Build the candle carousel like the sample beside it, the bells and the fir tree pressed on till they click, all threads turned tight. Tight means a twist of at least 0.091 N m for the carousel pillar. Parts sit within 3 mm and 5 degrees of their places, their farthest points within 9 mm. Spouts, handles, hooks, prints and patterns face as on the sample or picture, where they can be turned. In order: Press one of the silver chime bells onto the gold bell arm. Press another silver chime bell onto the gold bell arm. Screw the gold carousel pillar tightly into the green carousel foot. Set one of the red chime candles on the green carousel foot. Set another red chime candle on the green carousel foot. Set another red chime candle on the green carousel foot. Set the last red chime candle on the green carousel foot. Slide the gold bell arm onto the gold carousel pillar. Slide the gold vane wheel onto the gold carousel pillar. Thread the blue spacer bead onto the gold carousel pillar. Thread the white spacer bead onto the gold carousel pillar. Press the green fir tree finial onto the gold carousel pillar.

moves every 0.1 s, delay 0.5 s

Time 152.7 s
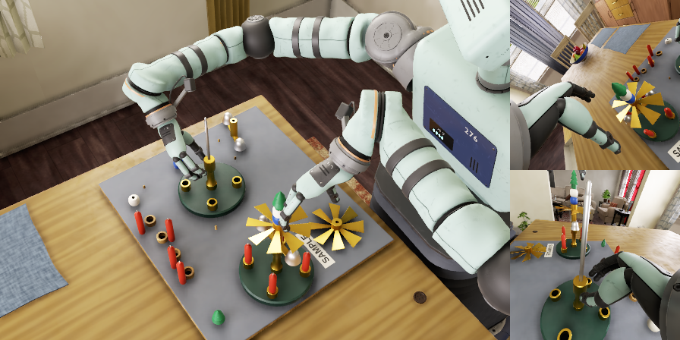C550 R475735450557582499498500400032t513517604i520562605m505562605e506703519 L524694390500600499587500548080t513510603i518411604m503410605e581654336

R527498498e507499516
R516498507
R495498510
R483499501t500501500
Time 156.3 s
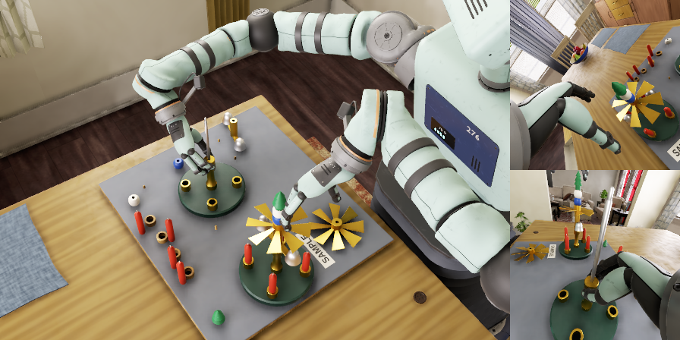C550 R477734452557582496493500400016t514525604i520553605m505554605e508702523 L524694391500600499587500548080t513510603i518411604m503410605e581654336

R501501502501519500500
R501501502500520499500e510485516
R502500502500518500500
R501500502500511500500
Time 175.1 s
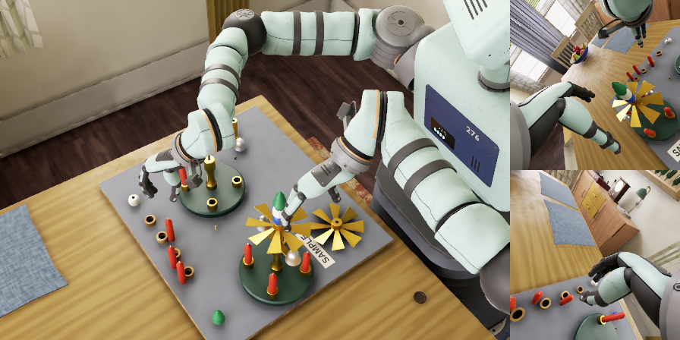C550 R457719421496599488405500531029t513518605i520560605m506560605e498680493 L524694390500600500587500548080t513510603i518411604m503410605e581654336

R506505537493484499500
R510511536493484499500
R510517529494484498500
R508522520494484498500
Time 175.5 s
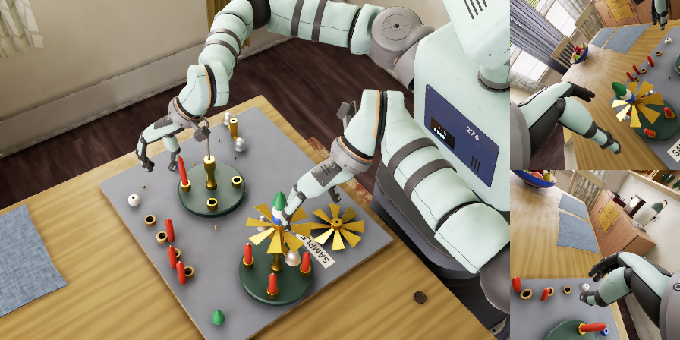C550 R455717436499598478400500506029t513518605i520560605m506560605e502681516 L524694390500600500587500548080t513510603i518411604m503410605e581654336

R504522511495487499500
R502518504496490499500
R501510501
hold
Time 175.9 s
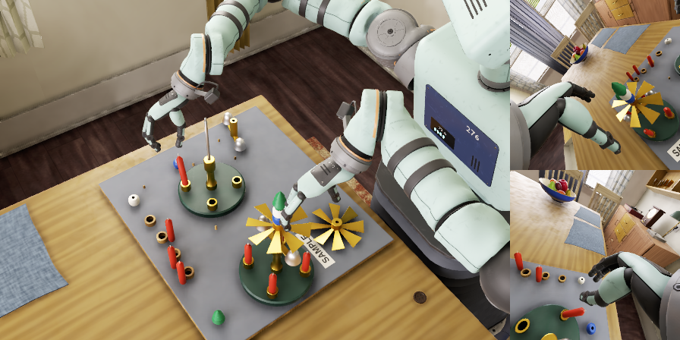C550 R458720453505595469402500481029t513518605i520560605m506560605e514677537 L524694391500600499587500548080t513510603i518411604m503410605e581654336

hold
hold
hold
R501498500500499500500
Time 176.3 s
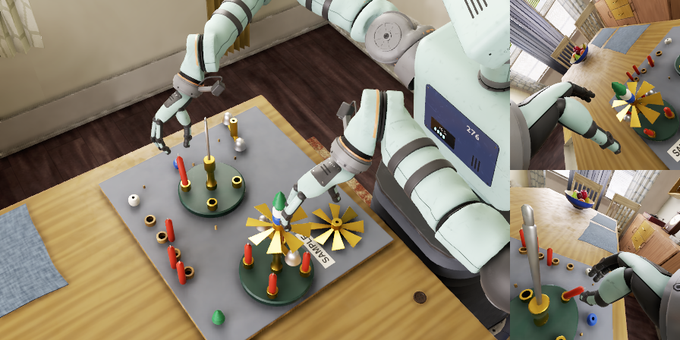C550 R460730458514592464407500462029t513518605i520560605m506560605e519678542 L524694391500600500587500549080t513510603i518411604m503410605e581654336

R501499499
hold
R502498499
hold
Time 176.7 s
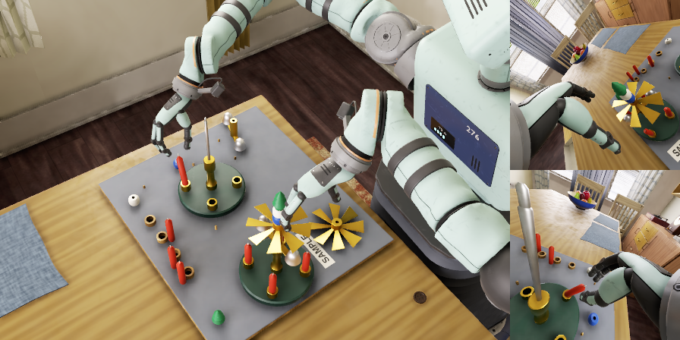C550 R460731459515592464408500461029t513518605i520560605m506560605e519678542 L524694391500600499587500549080t513510603i518411604m503410605e581654336

hold
R503505497t500505500i500498501m500497500
R504511495t500508500i500496501m500495500
R504514494i500495500m500495500
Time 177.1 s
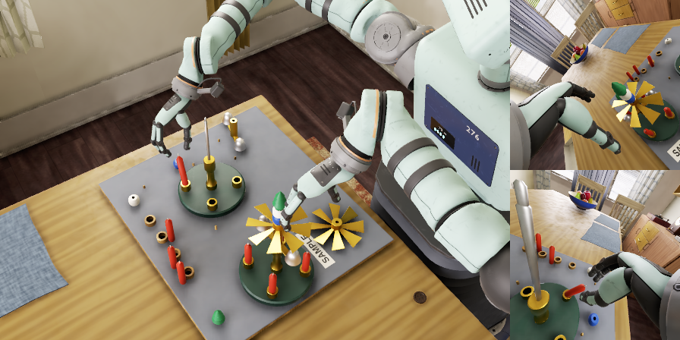C550 R460731458515592464408500460029t513518605i520560605m506560605e519678542 L524694391500600499587500549080t513510603i518411604m503410605e581654336

R504515494t500507500i499493500m500495500
R503511495t500506500i499493500m500495500
R502505497t500506500i500494500m500495500
Rt500501500i500493500m500495500
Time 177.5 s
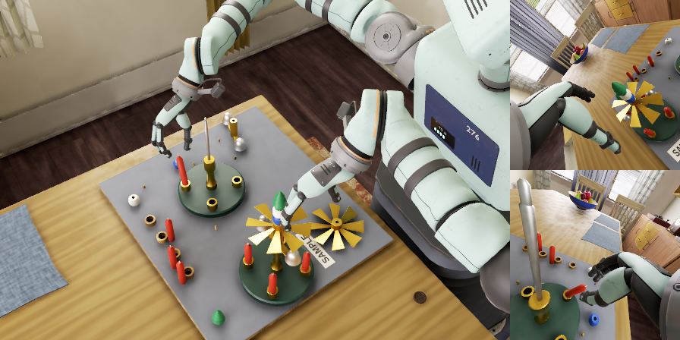C550 R460732458515592464408500460028t513519605i520560605m506559605e519679542 L524694391500600499587500549080t513510603i518411604m503410605e581654336

R502499499t500500499i500498499m500494500
Rt500506498i499497499m500499499
Rt501511497i499496498m499498498
Rt501513497
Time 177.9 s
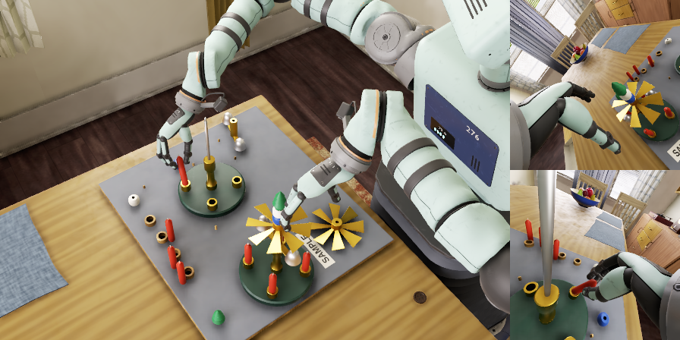C550 R461738455515592464408500460013t513528605i520553606m506553605e517683541 L524694391500600499587500549080t513510603i518411604m503410605e581654336

Rt501510498
Rt501508498
Ri499495498
R501498500m500496498
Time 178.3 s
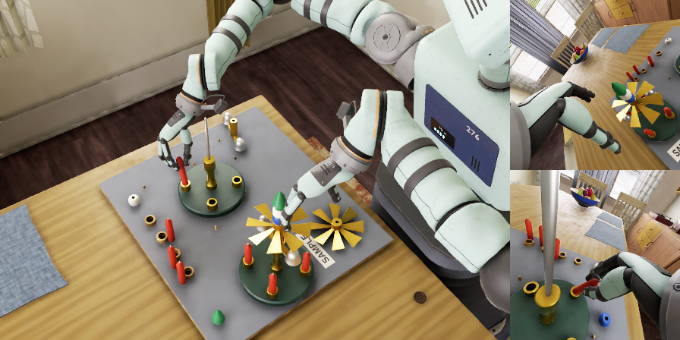C550 R461739455515592464408500460008t512528605i520549606m506549606e517684541 L524694391500600499587500549080t513510603i518411604m503410605e581654336

R501496500t502509497i499494498
R501494500501500500500
R502492498505496503500
R503491496508493506500t501510497i498493498
R504492494510492506500
R504493493511491506500
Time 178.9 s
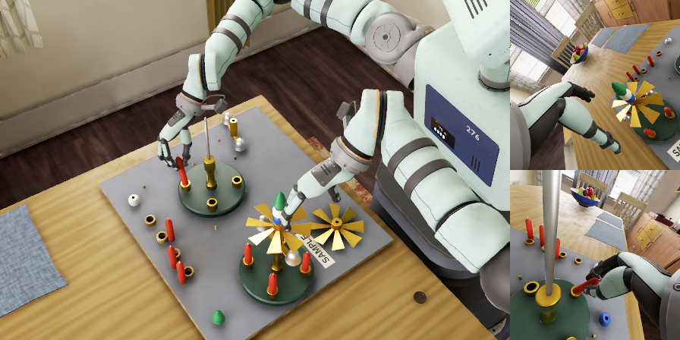C550 R461739455515592464408500460007t512531605i520550606m505550605e517684541 L524694391500600499587500549080t513510603i518411604m503410605e581654336

R504495493510491507500
R504497493510491507500
R505497493511491506500
R505497494510492506500
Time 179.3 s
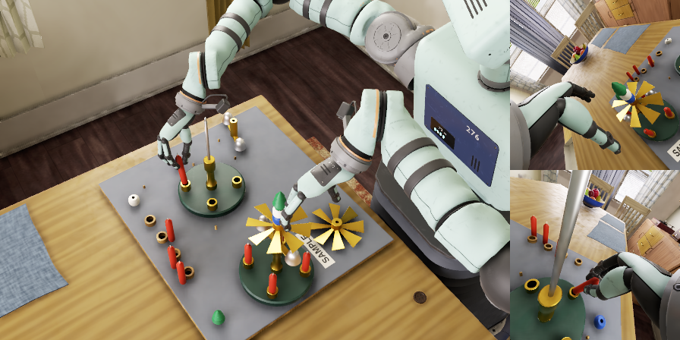C550 R462737454512596473411499454006t513531605i520550606m505550605e516683540 L524694391500600499587500549080t513510603i518411604m503410605e581654336

R503498496506495504500
hold
hold
R503500501499500501500
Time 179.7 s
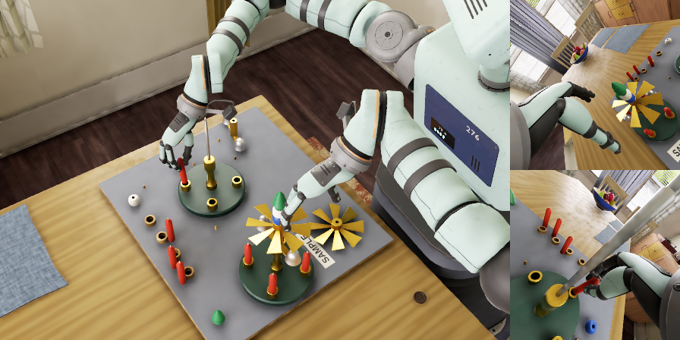C550 R463736452505599491419499442006t512531605i520550606m505550605e513684536 L524694391500600499587500549080t513510603i518411604m503410605e581654336

R504501501498500502500
R503502500
R502503500
R501505500
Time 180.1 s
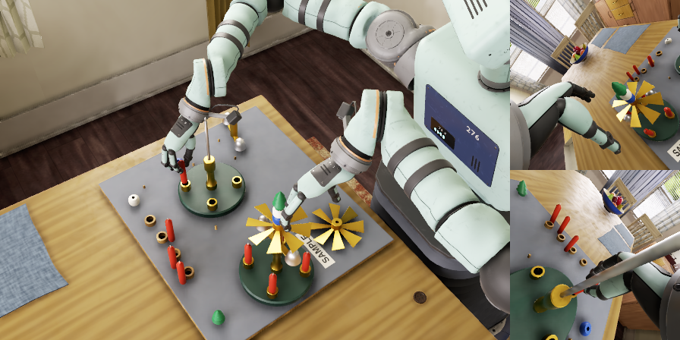C550 R463735451501600499422500437006t512531605i520550606m505550605e512684534 L524694391500600499587500549080t513510603i518411604m503410605e581654336

R501506500
R502508500
R501510500
R501509500
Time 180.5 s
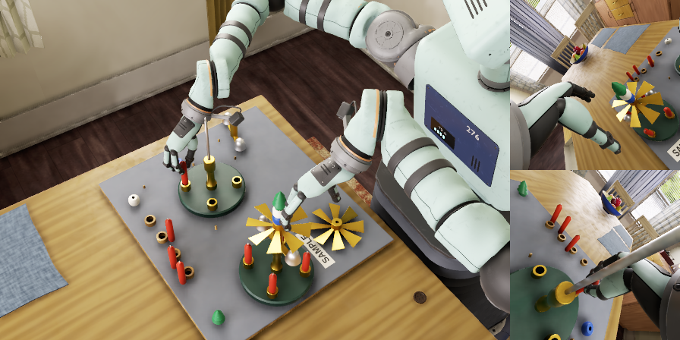C550 R464737451499600497423498437006t512531605i520550606m505550605e512684535 L524694391500600499587500549080t513510603i518411604m503410605e581654336

R501507500
R501505500i498492497m501498500
hold
hold
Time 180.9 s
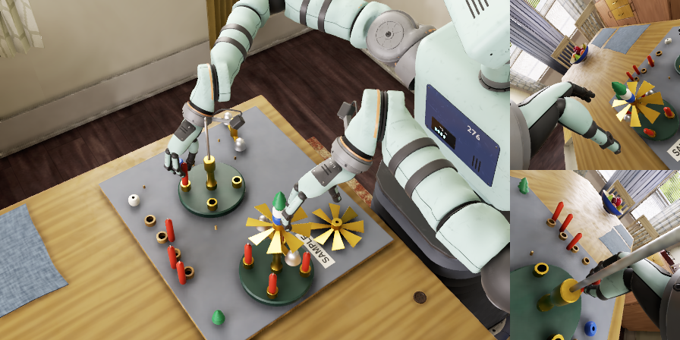C550 R464739451499600497423497437006t512531605i520550606m505549604e512686535 L524694391500600499587500549080t513510603i518411604m503410605e581654336

R501500501t502508497i499494498m500499500
R501498500t501503500i500498500
R501498500t500499500i500501500m500500499
R502496500t500499500m500501500
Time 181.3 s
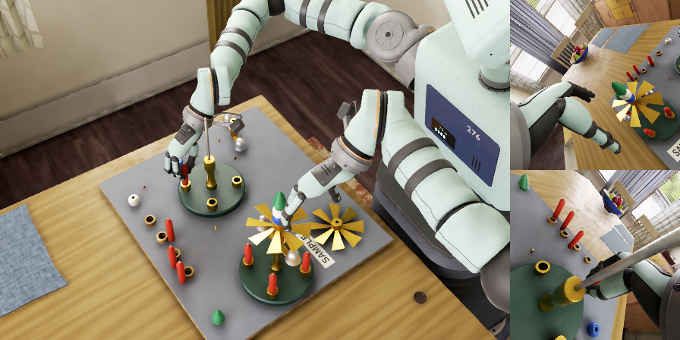C550 R464741451499600496423497437006t512531605i520550606m505549604e512687535 L524694391500600499587500549080t513510603i518411604m503410605e581654336

R502491498502500500500t500498500i499502500m500503500
R502484497503500500500t500498500i500502500m500503500
R502481497502500500500t500493500i500505500m500506500
R502482498t501493499m500506500
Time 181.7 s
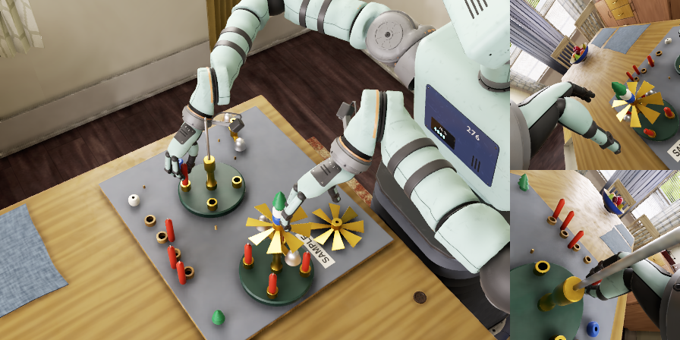C550 R464741451500600497423498437007t512530605i520551606m505549605e512687535 L524694391500600499587500549080t513510603i518411604m503410605e581654336

R501486500t501495499m500504500
R501491500m500501501
Rm500500501
Ri500499499
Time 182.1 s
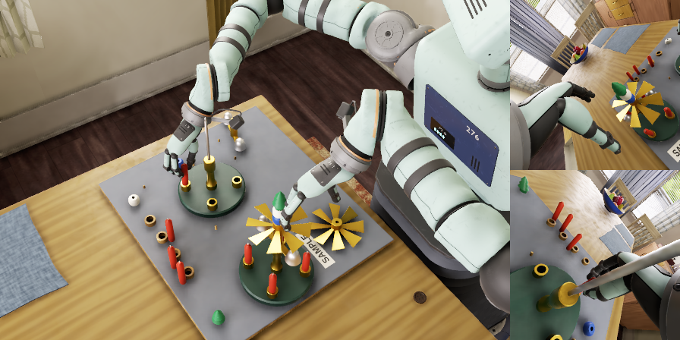C550 R464737450500600499422499437012t512528605i520553606m505552604e512685534 L524694391500600499587500549080t513510603i518411604m503410605e581654336

hold
hold
Rt500502500i500497500m500497500
R502499499t500504500i500496500m500494499
